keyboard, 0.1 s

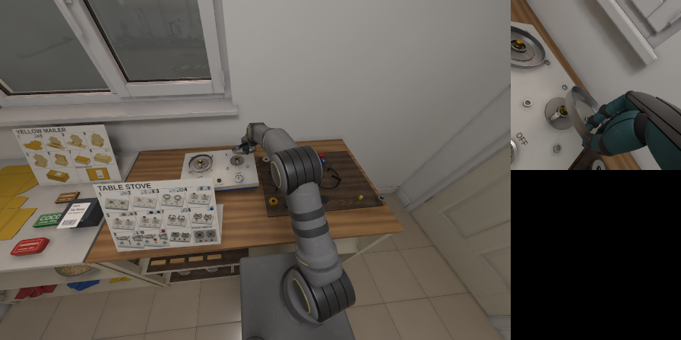R -41 563 611, 0 100 0, -33 0 94, 0, tips 12 34 105, 20 46 105, 2 45 105. Base. Head -6 49. Camera 754, 0 75 66, 100 0 0

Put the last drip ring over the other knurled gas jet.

B 3 11 0.0
